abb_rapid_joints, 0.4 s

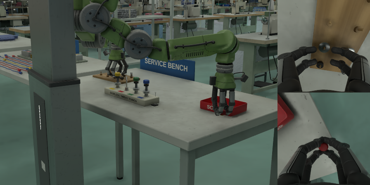R joints 28 -35 81 51 139 120 -142, 394 -367 875, 0 0 -100, -29 -96 0, 0, tips 19 -3 146, 18 4 146, -18 2 146, -18 -4 147. L joints 43 -5 50 53 42 -121 -157, 402 492 846, 0 0 -100, 91 41 0, 34, tips 18 25 130, 18 -25 131, -18 -25 131, -18 25 130. Torso joints 768. Base. Camera -567 -1415 1313, 49 84 -25, 86 -50 0
T_ROB_R: MoveAbsJ [28.4,-35.2,81.0,51.2,139.2,119.8,-142.1], vmax, fine, tool0;
T_ROB_R: g_MoveTo 0.0;
T_ROB_R: Set_thumb [19.2,-3.2,146.3];
T_ROB_R: Set_index [18.4,4.0,146.1];
T_ROB_R: Set_middle [-18.4,2.2,145.7];
T_ROB_R: Set_ring [-18.4,-4.0,146.5];
T_ROB_L: MoveAbsJ [42.6,-5.4,50.4,52.6,41.6,-120.9,-157.0], vmax, fine, tool0;
T_ROB_L: g_MoveTo 33.8;
T_ROB_L: Set_thumb [18.5,24.9,130.5];
T_ROB_L: Set_index [18.4,-24.9,130.8];
T_ROB_L: Set_middle [-18.4,-25.2,130.9];
T_ROB_L: Set_ring [-18.4,25.0,130.4];
Set_torso [768.3];
Set_base [0.0,0.0,0.0];

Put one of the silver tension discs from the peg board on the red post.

T_ROB_R: Set_thumb [18.2,3.0,143.3];
T_ROB_R: Set_index [18.4,-5.1,141.8];
T_ROB_R: Set_middle [-18.4,-5.4,141.9];
T_ROB_R: Set_ring [-18.4,5.3,142.2];
T_ROB_L: MoveAbsJ [42.5,-4.8,48.9,52.5,40.4,-118.9,-158.0], vmax, fine, tool0;
T_ROB_L: g_MoveTo 24.4;
T_ROB_L: Set_thumb [18.5,23.1,130.6];
T_ROB_L: Set_index [18.4,-20.7,130.0];
T_ROB_L: Set_middle [-18.4,-14.7,131.0];
T_ROB_L: Set_ring [-18.4,15.9,130.5];
Set_base [-0.3,0.0,0.0];
